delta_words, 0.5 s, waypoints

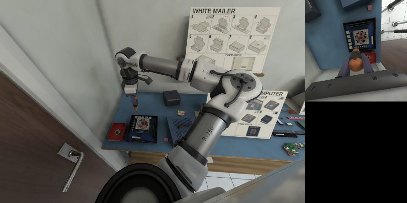R -96 381 391, 1 100 1, 2 1 -100, 31. Base. Head -16 45. Camera 620, 0 71 71, 100 0 0

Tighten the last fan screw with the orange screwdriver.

R left 1 up 5 away 3 tipnear 1 ccw 54 close 10 B500500500 E500500
